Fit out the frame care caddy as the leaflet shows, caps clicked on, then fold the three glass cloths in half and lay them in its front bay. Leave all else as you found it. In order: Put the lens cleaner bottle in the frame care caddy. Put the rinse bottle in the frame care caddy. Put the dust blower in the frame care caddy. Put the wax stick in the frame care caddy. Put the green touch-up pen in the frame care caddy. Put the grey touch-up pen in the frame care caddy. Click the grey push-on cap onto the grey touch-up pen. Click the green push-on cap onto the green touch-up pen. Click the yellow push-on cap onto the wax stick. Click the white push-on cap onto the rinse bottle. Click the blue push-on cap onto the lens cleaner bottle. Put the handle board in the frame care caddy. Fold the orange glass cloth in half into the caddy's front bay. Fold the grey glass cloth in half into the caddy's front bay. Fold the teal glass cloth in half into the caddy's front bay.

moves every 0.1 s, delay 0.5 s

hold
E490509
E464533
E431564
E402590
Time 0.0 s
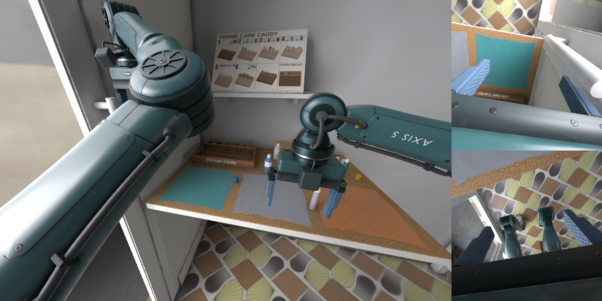C524 R538566316499600500596501472110e601528276 L444525355500600501404499529110e483504301 E516525

E389602
E396596
E422572
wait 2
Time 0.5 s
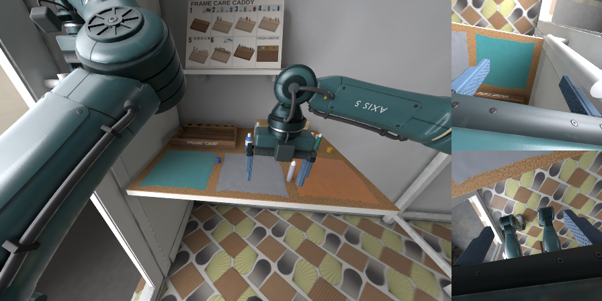C537 R516561324499600500600501495110e587523300 L415520340500600500400500506110e467500297 E503537

hold
hold
hold
hold
hold
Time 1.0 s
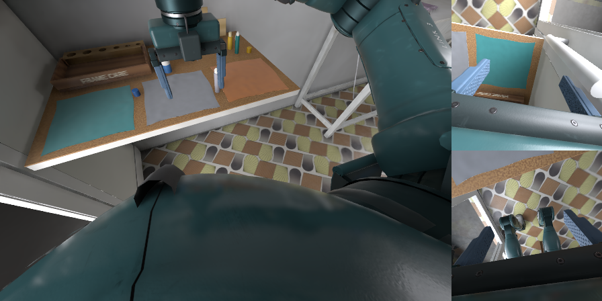C557 R479554328499600500594501534110e553516333 L379513304499600500406500467110e443493284 E480558

B500499500
B500495499
B501490497
B502484496
B503478495
B503473493
B503470492
B503467492
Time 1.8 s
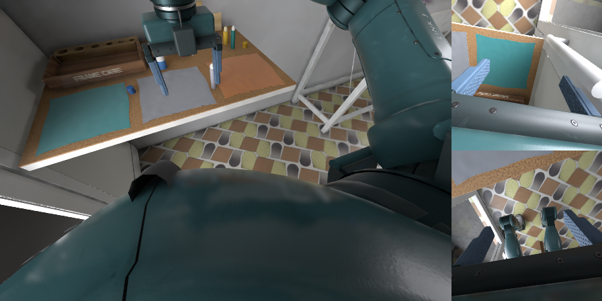C558 R478554328499600500594501534110e553516334 L379513303500600500406500466110e444493284 E480558

B503466492
B503465491
B503464491
B503465491
B503467491
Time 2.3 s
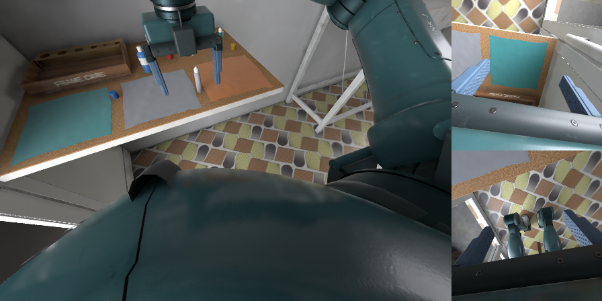C558 R478554328499600500594501534110e554516334 L379513303499600500406500466110e445493285 E480558

B503471492
B503474494
B502478495
B502483496
B501489497
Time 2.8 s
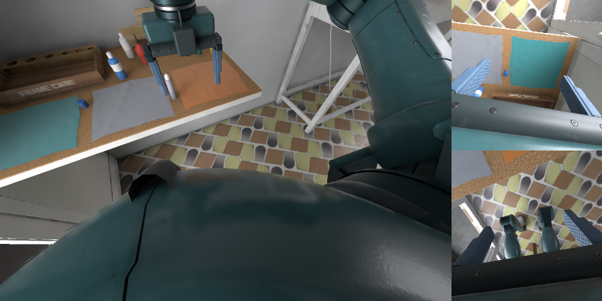C558 R478554328499600500594501534110e554516334 L379513303499600500406499466110e444493285 E480558

B501495498
hold
hold
hold
hold
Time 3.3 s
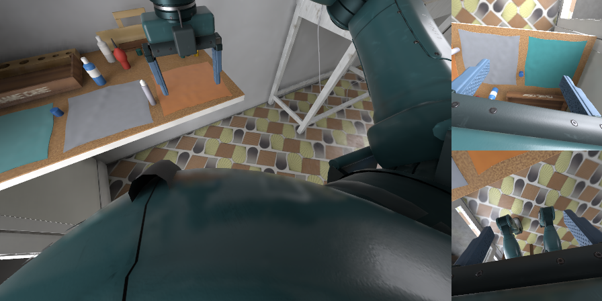C558 R478554328499600500594501535110e552516333 L379513303499600500406499466110e443493284 E480558

hold
R500497500 L500497500
R500490500e500491500 L500490500e500491500
R500482500e500482500 L500482500e500482500
R500476500e500477500 L500476500e499477499
R500476500e500478500 L500476500e499478499
